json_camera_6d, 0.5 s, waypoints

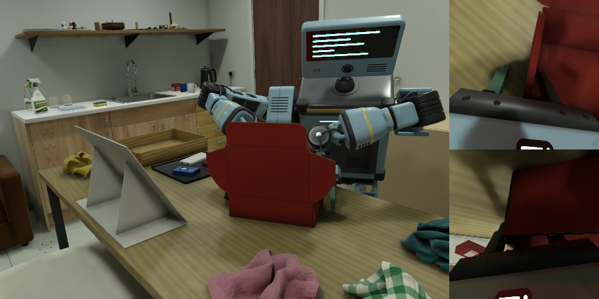R 41 155 1111, -26 95 -17, 92 19 -34, 63. L 275 169 1008, -5 96 -26, -90 7 44, 57. Base. Camera 475, -6 -96 -27
{"right": {"position": [0.041, 0.155, 1.111], "rotation": [0.287, 0.248, 0.925, 0.921, 0.193, -0.338], "gripper": 0.063}, "left": {"position": [0.275, 0.169, 1.008], "rotation": [-0.439, -0.256, -0.861, -0.897, 0.070, 0.437], "gripper": 0.057}, "base": [0.000, 0.000, 0.000]}

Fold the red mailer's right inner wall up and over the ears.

{"right": {"position": [0.044, 0.145, 1.105], "rotation": [0.300, 0.285, 0.910, 0.921, 0.163, -0.354], "gripper": 0.075}, "left": {"position": [0.270, 0.158, 1.006], "rotation": [-0.418, -0.300, -0.857, -0.904, 0.042, 0.426], "gripper": 0.075}, "base": [0.000, 0.000, 0.000]}
